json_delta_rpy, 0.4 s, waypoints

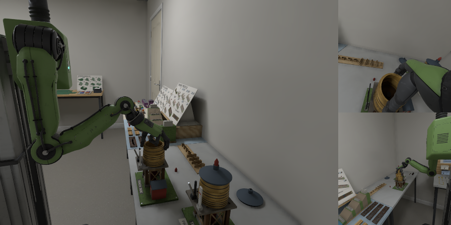R 446 -195 181, 12 21 -97, 88 -47 1, 87, tips 15 -7 125, 23 95 125, 6 96 125, -10 43 56. Base. Camera 237 -896 524, 35 90 -26, 93 -36 3

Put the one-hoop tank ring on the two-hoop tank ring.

{"arm": {"position": {"x": 0.0, "y": 1.5, "z": -2.0}, "rotation": {"roll": 0.0, "pitch": 0.0, "yaw": 0.5}, "grip": 0.75, "thumb": {"thumb_x": -0.5, "thumb_y": 9.8, "thumb_z": 1.9}, "index": {"index_x": -0.6, "index_y": -5.7, "index_z": 0.7}, "middle": {"middle_x": 0.0, "middle_y": -3.7, "middle_z": 0.0}, "ring": {"ring_x": 0.0, "ring_y": -0.4, "ring_z": 0.3}}}
